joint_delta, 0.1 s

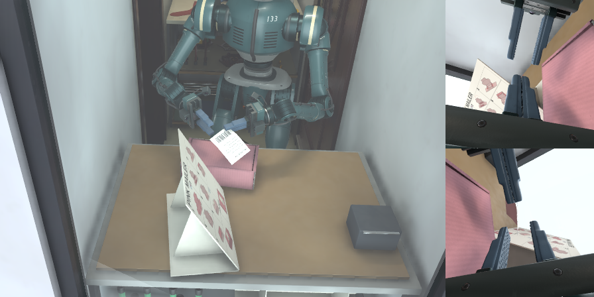R joints 36 23 -31 91 73 -36 -112, 618 -49 983, 62 76 -16, 26 -1 97, 30. L joints 35 15 -26 89 70 -43 -116, 610 10 986, 57 -80 -15, -26 0 -97, 0. Torso joints 372. Base. Camera 1832 256 1769, -80 -17 -57, -23 97 4

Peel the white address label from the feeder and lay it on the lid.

R499500500502497499503500 L501500500500499498503500 B500500500
